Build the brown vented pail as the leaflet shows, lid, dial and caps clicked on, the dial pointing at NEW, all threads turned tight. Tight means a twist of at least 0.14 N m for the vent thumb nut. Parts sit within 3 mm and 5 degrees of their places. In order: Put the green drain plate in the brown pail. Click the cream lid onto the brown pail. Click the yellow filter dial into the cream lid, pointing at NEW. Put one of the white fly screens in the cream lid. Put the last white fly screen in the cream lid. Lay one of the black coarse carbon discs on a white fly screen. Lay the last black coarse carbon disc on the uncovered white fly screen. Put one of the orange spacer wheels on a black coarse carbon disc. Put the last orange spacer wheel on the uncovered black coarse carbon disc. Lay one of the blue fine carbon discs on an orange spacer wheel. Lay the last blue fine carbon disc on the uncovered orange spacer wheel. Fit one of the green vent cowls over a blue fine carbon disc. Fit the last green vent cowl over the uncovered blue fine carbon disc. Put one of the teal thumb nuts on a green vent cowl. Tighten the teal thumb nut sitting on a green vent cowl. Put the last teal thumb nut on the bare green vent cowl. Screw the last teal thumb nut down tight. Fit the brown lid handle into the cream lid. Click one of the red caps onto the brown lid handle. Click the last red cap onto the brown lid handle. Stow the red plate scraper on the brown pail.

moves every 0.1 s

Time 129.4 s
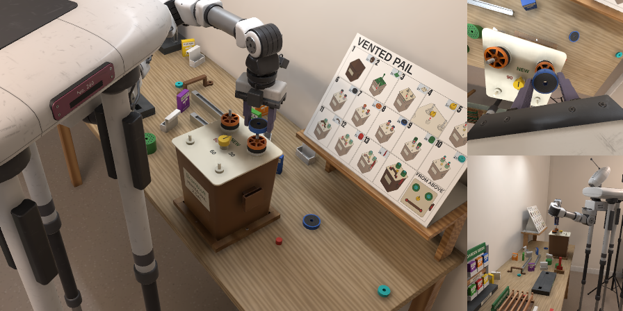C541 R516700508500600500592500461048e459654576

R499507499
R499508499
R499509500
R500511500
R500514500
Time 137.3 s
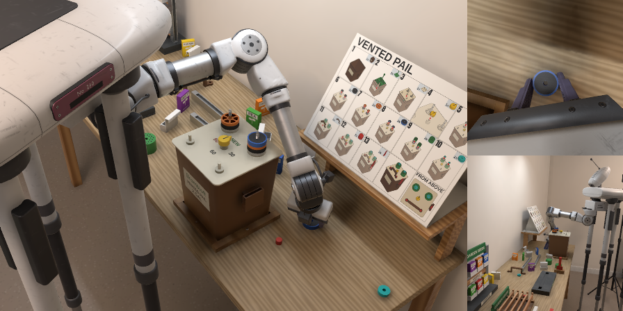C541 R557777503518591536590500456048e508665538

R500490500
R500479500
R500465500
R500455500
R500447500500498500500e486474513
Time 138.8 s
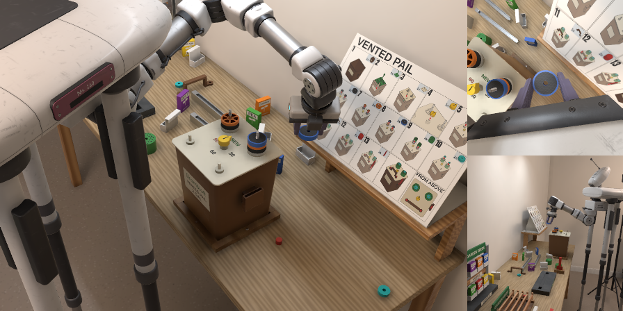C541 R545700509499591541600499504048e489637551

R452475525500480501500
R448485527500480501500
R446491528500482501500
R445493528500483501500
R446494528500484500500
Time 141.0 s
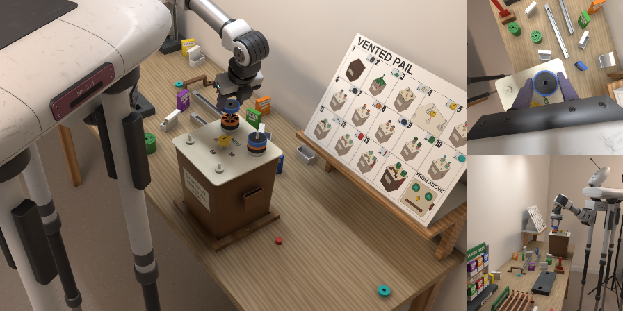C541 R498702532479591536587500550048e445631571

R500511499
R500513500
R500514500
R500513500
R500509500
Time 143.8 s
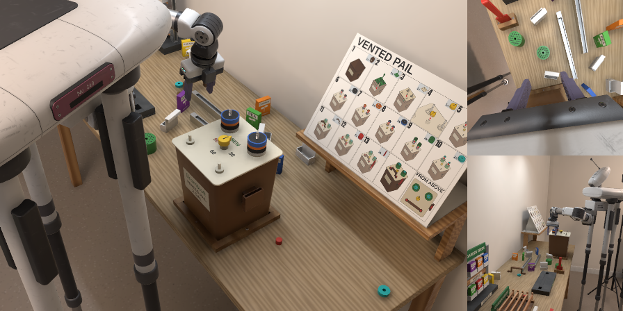C541 R473717564487597518582500557060e396652573

R462539526493496495500
R460539523494496495509
R458539520494496495500e449534467
R456539517494496495500
R454539515495497496500
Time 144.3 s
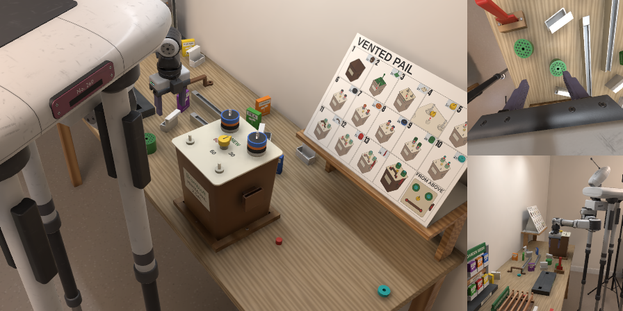C541 R450738575496600505577500563069e367670557

R454538512496497497500
R456536509496497497500
R465533505497498497500
R478528503
R490522501
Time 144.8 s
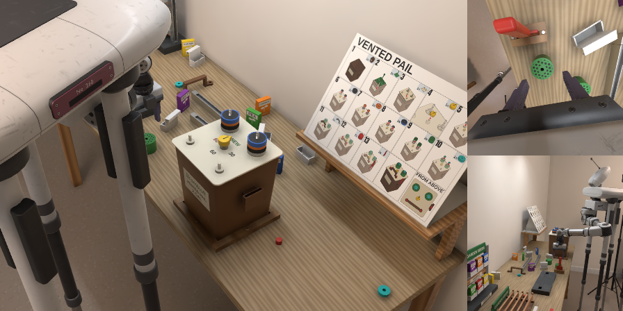C541 R432756578501600500575499566069e353679539

R497515501e499509498
R499509500e501508500
R500505500
hold
R500501500
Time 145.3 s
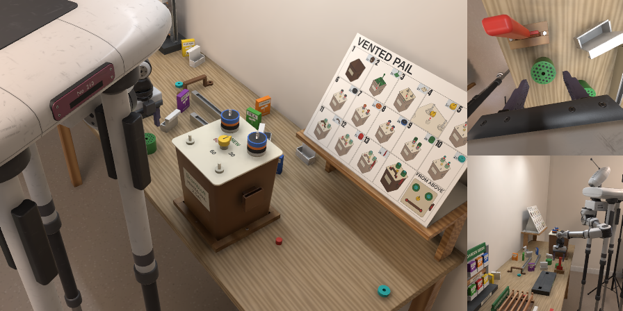C541 R431760578500600500575499566069e353682538

hold
hold
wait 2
R499510499499500500500
R498520498
R498528498
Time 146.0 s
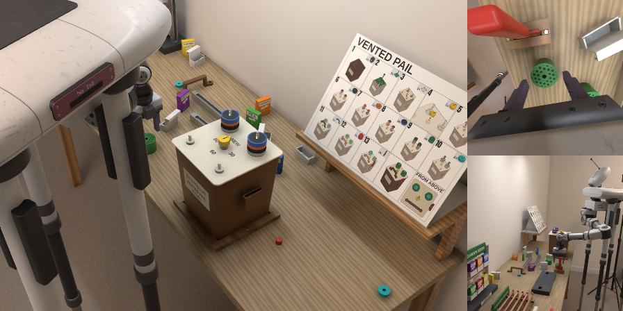C541 R431765577500600500575500566069e353684538

R498531500
R499526500
R500517500
R501508500
R500502500
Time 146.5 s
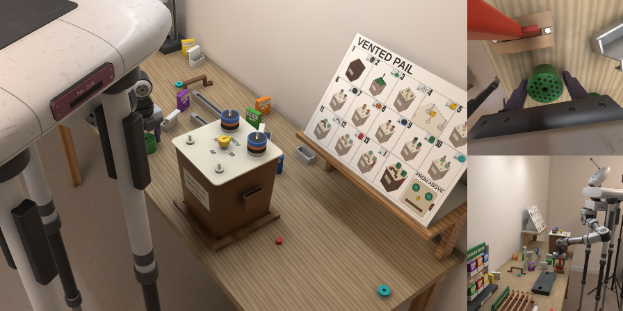C541 R430775577500600500575500566069e355689539

Re500503498
hold
R500500500
R500500500500500500487
hold
R500500500
hold
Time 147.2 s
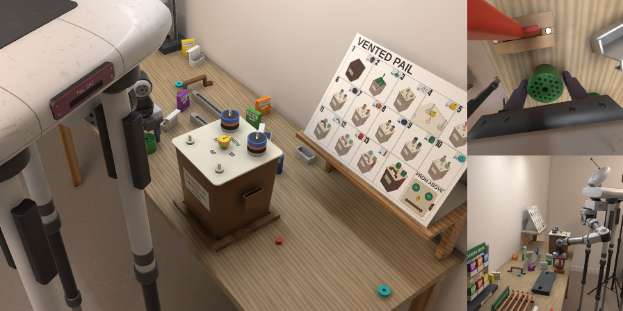C541 R430775577500600500575500566069e354690538

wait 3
R500500500500500500497
hold
hold
R500489500
R500476500
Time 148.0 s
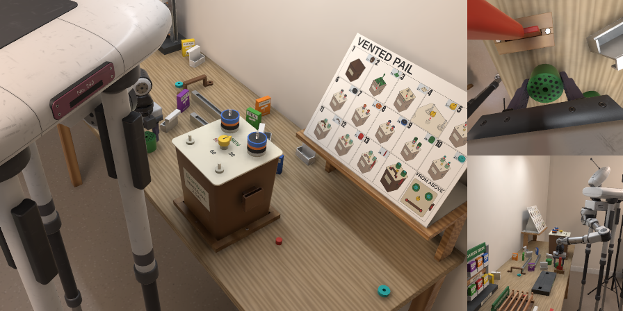C541 R430772577500600500575500566058e354689538

R500461500
R503450500e495475499
R512444499500499500500e503477507
R523444497
R536449494500498500500
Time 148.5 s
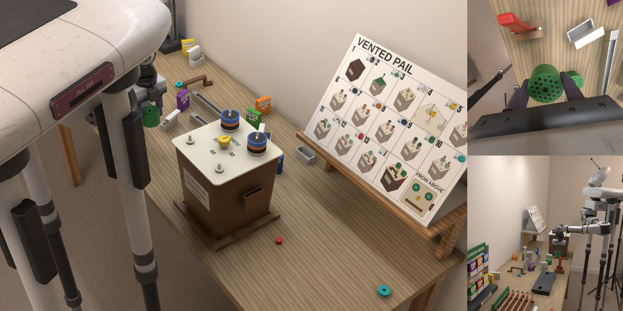C541 R437745576500600500574500567058e354676541

R545455491500497500500
R548458488500497500500
R548458485499497500500
R546457482499497500500
R544457479500496500500
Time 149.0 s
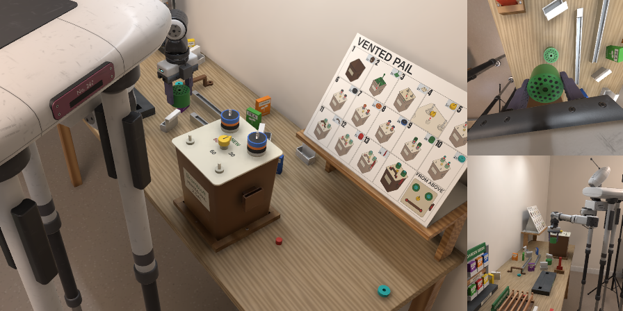C541 R462721569500600500570500571058e371664560

R542457475500496500500
R540457473500496500500
R537458470500496499500
R536459466500496499500
R535463461499496500500
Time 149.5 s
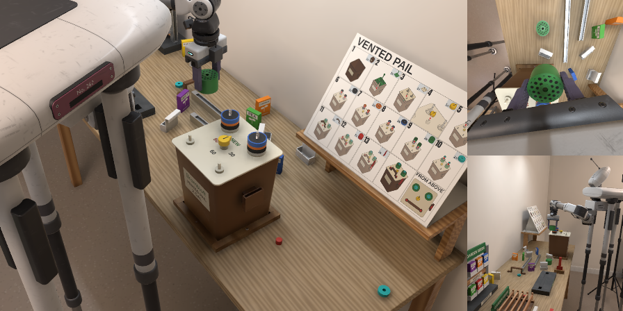C541 R484698553500600501564499577058e394648571

R534470456499497500500
R530479454500497500500e548485509
R525488457e547497510
R517500468499499500500e535500507
R510510480499499500500
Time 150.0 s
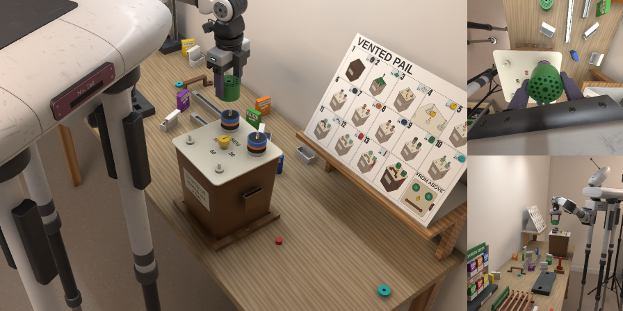C541 R497692532500600500561500579058e418640575

R505513491
R501511497
R500507500
R500504501500500499500
hold
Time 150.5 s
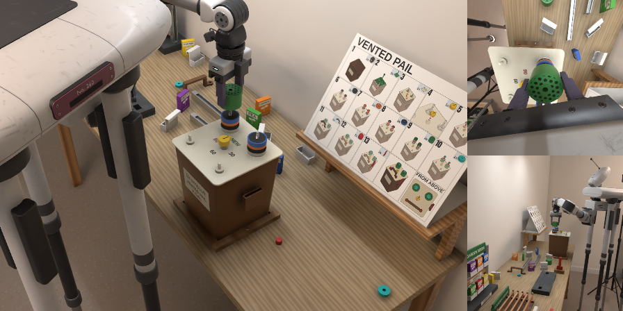C541 R498696531501600500561500579058e421641576

hold
R500500500
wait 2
R500510499
R500519499
R500520499
R500517500
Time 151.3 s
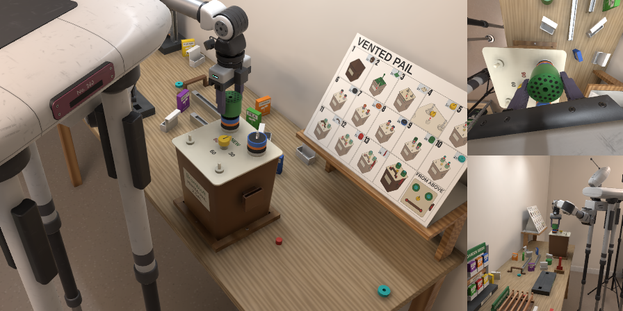C541 R498702531500600500561500579058e421643577

R500515500
R500513500
R500512500
R500511500
R500510500
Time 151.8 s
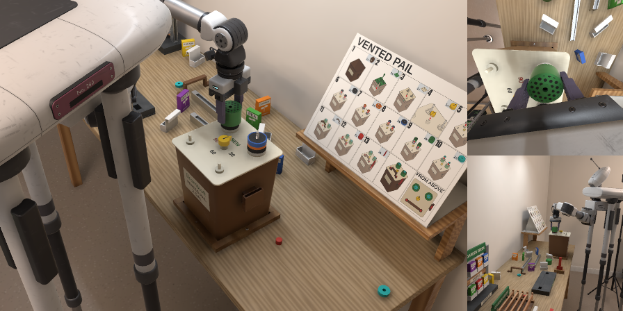C541 R498710531501600500561500579058e422646578

R500509500
R500509500
R500508500
R500505500
R500503500
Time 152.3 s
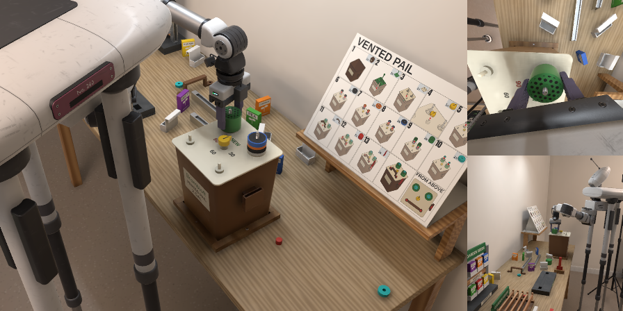C541 R498714531501600500561500579058e422648578

hold
hold
hold
R500500500500500500512
hold
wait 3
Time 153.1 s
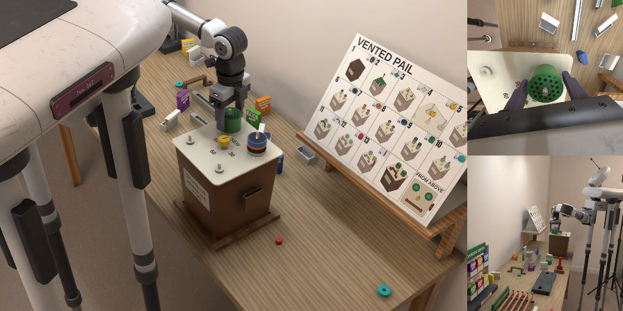C541 R498714531501600500561500579070e422648579

hold
R499495500
R499486500
R499476501
R499469502
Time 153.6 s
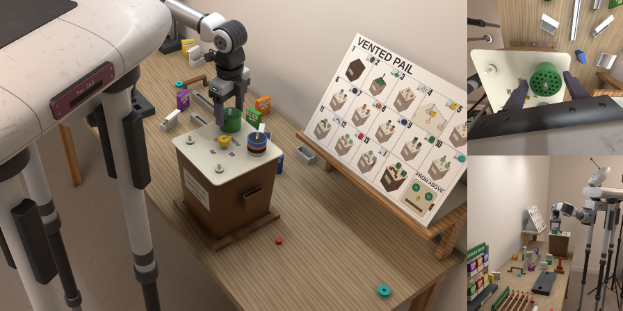C541 R498709531501600500561499579070e421645578

R495469508500498500500
R488476517500496501500
R481486527500493501500
R473497538500489500500
R470511542500487500500
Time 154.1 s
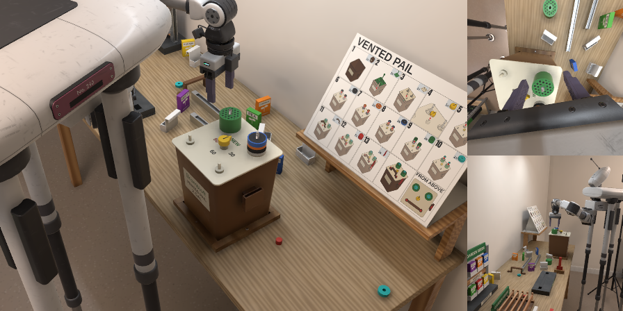C541 R490698542500600500552500585070e406644574

R472525539500486500500
R477538533500486500500
R480546529500487501500
R481550526501487501500
R482551525501487500500
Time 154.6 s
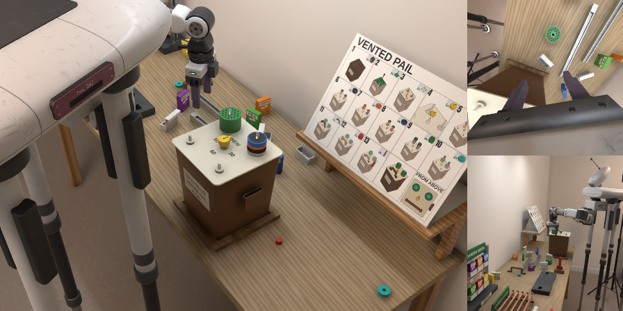C541 R476719560500600500529500596070e388656570

R482551524500488500500
R483551525500489500500e483527494
R483551524501491500500e486530494
R483551523501492500500e488528494
R486545518500494500500
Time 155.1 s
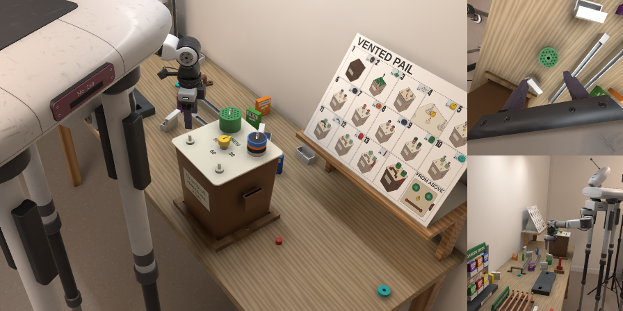C541 R467747573500600500510500599070e379671567

R492535511500496500500
R497524505
R499515502
R500509500
R500505500
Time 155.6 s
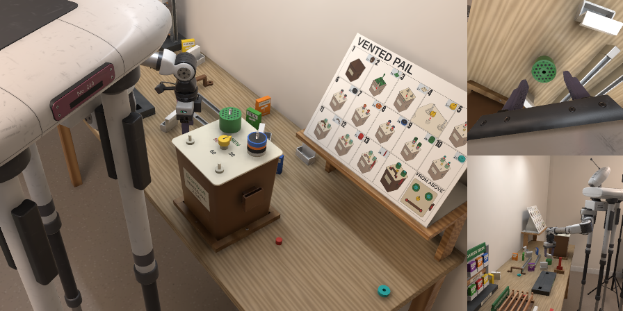C541 R464759576500600500507500600070e379677566

R500503500
hold
hold
hold
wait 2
R499509499
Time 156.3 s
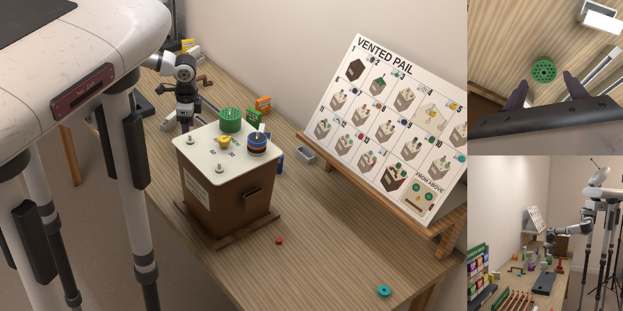C541 R464760576500600500507500600070e379677566

R498520498501500500500
R498528499
R499530500
R499525500
R500517499
